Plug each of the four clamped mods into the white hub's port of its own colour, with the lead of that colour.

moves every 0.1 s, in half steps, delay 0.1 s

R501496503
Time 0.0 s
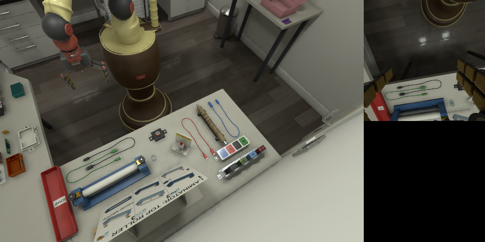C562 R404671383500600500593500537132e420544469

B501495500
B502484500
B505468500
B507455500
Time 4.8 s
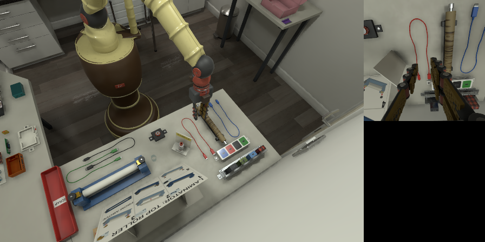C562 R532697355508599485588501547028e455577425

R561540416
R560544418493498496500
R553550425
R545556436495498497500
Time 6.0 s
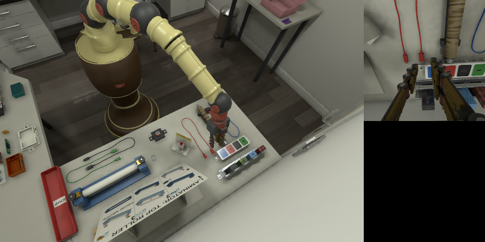C562 R550716332511598481587500549028e469607410

R494494501
R493490503
hold
hold
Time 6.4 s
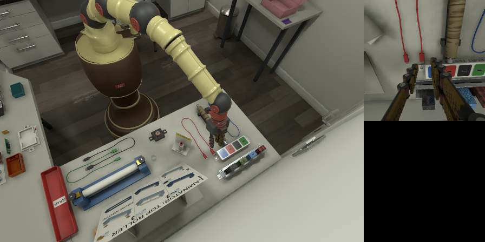C562 R549716332511597481587500549028e468606410

R497496501
hold
R496506499500498500500
R491534499500492500500
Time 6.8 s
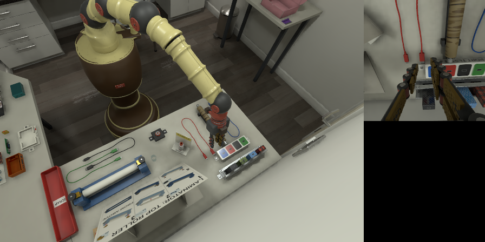C562 R550716332511597481587500550028e469606410

R488562497500486500500
R488570497500484500500
R491556496498488499500
R494536498
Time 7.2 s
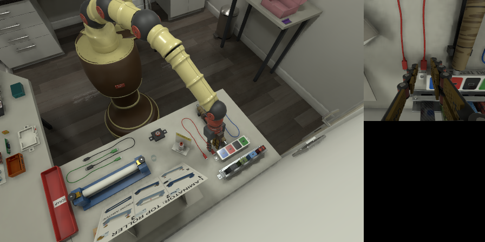C562 R548729330512598482582500558028e469613407

R496520502
R498506503
hold
hold
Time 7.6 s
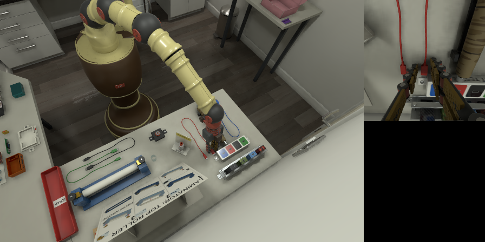C562 R548732331513597481581500558028e469615407

R497500501500500500480
hold
hold
hold
hold
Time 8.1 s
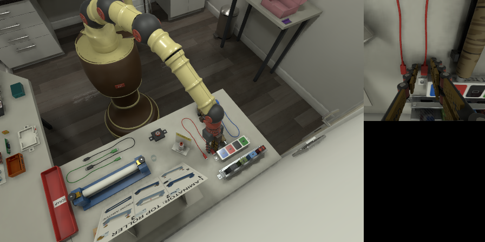C562 R548732331513597482581500558026e470615407

hold
hold
hold
hold
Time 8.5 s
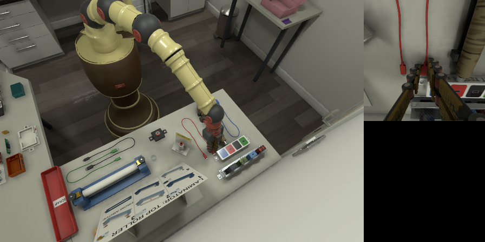C562 R548732330513597481581500558015e469615407

R496500502
hold
hold
R492476512499498502500
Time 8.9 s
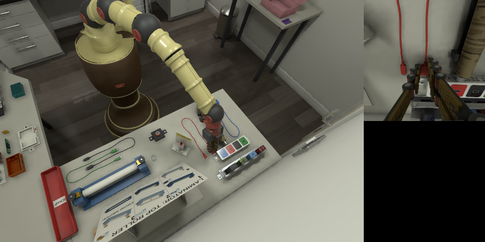C562 R548732330513597481581500558015e469615407

R488454518498494506500
R489452519496484514500
R496466514494478520500
R497484508496484517500
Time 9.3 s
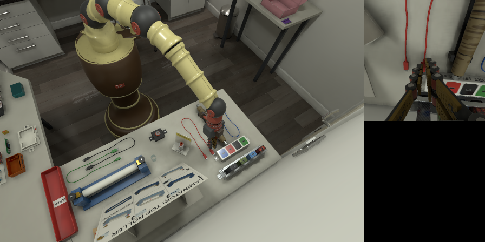C562 R547725333507598479575509566007e470610410

hold
hold
hold
hold
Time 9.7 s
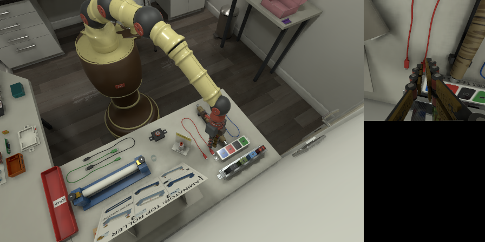C562 R547725333504598479573511568007e471610410

hold
R499496497502512494521
R502494489504526486500
R503494485504532483500
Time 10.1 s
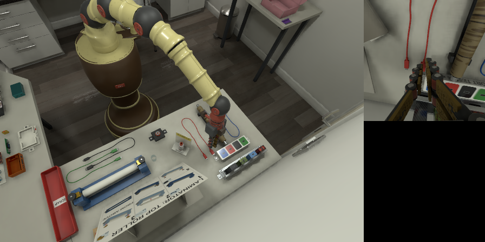C562 R547725332506598480579508561007e470611410

R502492487504530483500
R499494494502518489500
hold
hold
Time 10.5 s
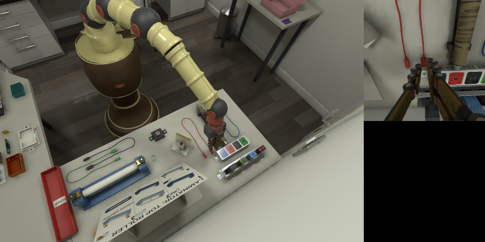C562 R548724330511597480587500550021e469610409

hold
hold
R494518501
R494540501
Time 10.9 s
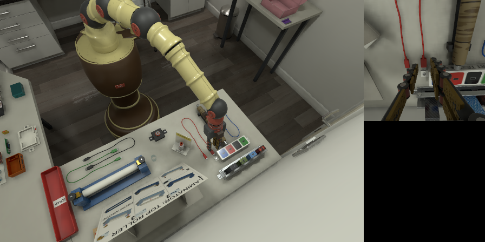C562 R548725330511597480587500550028e469611408

R493546503
R497530501
R497510501
hold
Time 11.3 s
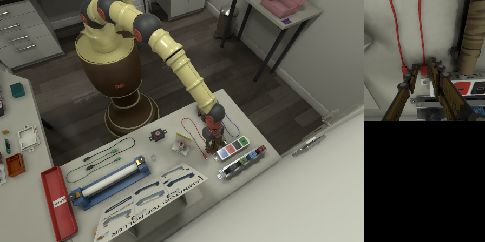C562 R547732330511597480587500550028e470615407

hold
R496502502500500500481
hold
hold
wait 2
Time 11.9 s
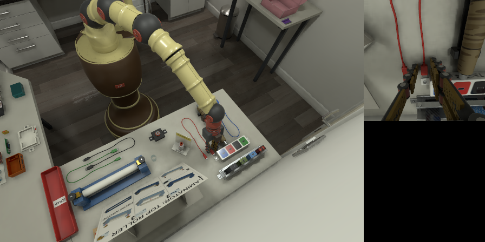C562 R547732330511597480587500550027e470615407

hold
hold
hold
hold
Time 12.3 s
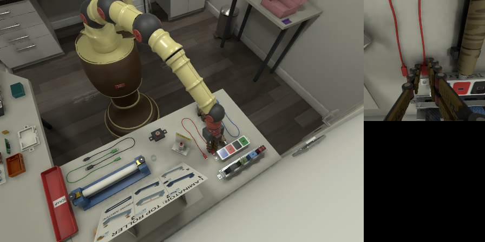C562 R548732330511597480587500550015e470615407

hold
hold
hold
R491476511499498502500
R487454520498494506500
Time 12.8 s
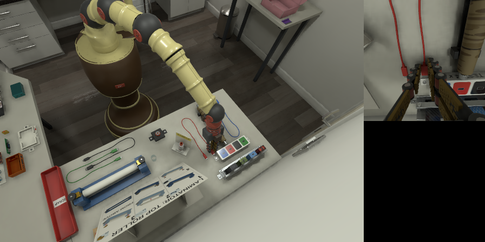C562 R547732330511597480587500550015e470614408

R490446518494484516500
R496462514492476523500
R499478512489472527500
R501482510488472528500
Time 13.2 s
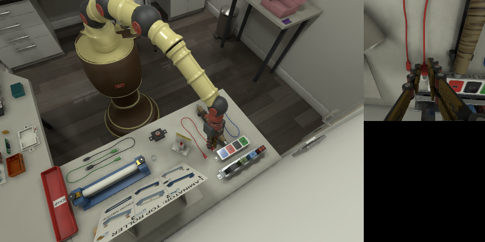C562 R546724333503597477579512560015e472611412

R501478510487472527500
R499478512485472526500
R499478512485472526500
R501478510485472526500
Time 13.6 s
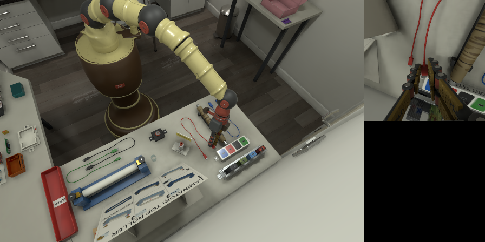C562 R547721335491594467561531573015e476611416

R501482510483472525500
R501482510483470522500
R501482510483470522500
R502480511483472525500
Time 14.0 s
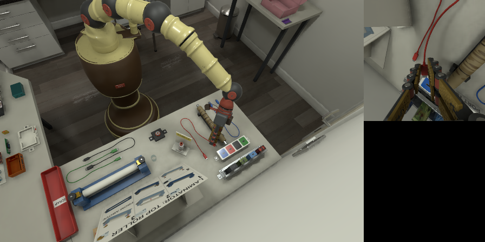C562 R547718337483587454538549579015e479610422

R502482511483472525500
R503482509484472523500
R502484508483472522500
R503484509483472525500
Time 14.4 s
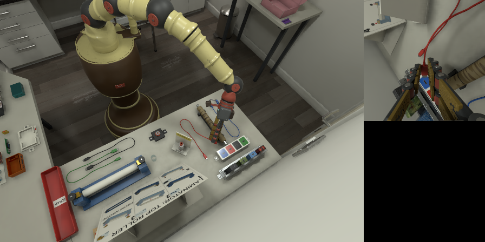C562 R549715338480578441513562578015e482610427

R506484509483470525500
R506484509484470523500
R506486509484472523500
R506486506483472525500
